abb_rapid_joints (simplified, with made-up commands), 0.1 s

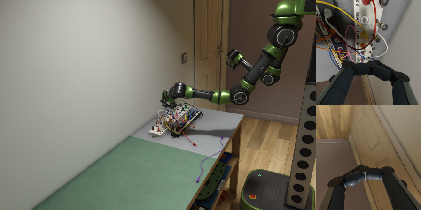R joints 15 7 114 -56 -102 -37, 533 -503 1064, 56 -65 -52, 83 48 28, 0, tips 0 -18 146, 12 -22 97, -12 20 146. L joints 22 25 77 46 -55 155, 717 327 967, 32 -42 -85, 94 5 33, 0, tips 0 18 145, 12 21 97, -12 -20 146. Torso joints 685. Base. Camera -48 1650 1624, 50 -78 -39, -86 -51 -7
T_ROB_R: MoveAbsJ [14.9,7.2,113.5,-55.6,-101.9,-37.4], v10, fine, tool0;
T_ROB_R: g_MoveTo 0.0;
T_ROB_R: Set_thumb [0.0,-17.5,145.9];
T_ROB_R: Set_index [11.5,-21.8,97.5];
T_ROB_R: Set_middle [-11.5,19.7,146.4];
T_ROB_L: MoveAbsJ [21.8,24.8,76.8,46.3,-54.7,155.5], v10, fine, tool0;
T_ROB_L: g_MoveTo 0.0;
T_ROB_L: Set_thumb [0.0,17.7,145.3];
T_ROB_L: Set_index [11.5,21.3,97.3];
T_ROB_L: Set_middle [-11.5,-19.7,146.3];
Set_torso [684.5];
Set_base [0.0,0.0,0.0];

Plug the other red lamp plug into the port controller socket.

T_ROB_R: g_MoveTo 0.5;
T_ROB_R: Set_thumb [0.0,-17.6,145.9];
T_ROB_R: Set_index [11.5,-21.2,97.0];
T_ROB_R: Set_middle [-11.5,20.3,146.6];
T_ROB_L: MoveAbsJ [21.1,24.6,78.5,43.8,-55.9,154.4], v100, fine, tool0;
T_ROB_L: Set_thumb [0.0,17.6,145.3];
T_ROB_L: Set_index [11.5,21.4,97.8];
T_ROB_L: Set_middle [-11.5,-19.7,146.5];
Set_base [0.0,0.1,0.0];
